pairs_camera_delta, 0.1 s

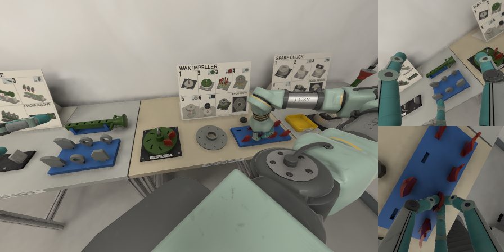R 347 48 615, 38 59 71, 18 71 -69, 7, tips 0 -12 147, 9 6 146, -10 6 147. L -377 -11 248, -3 -38 92, 100 -2 2, 142, tips 0 82 147, 71 -41 147, -71 -41 147. Base. Head -40 46. Camera 520, 0 -70 -72

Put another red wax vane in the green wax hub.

R: position x=+1 y=-3 z=-2 grip=-7 thumb thumb_x=+0 thumb_y=+8 thumb_z=-4 index index_x=-10 index_y=-6 index_z=-6 middle middle_x=+9 middle_y=-6 middle_z=-7 | L: position x=+0 y=+0 z=+0
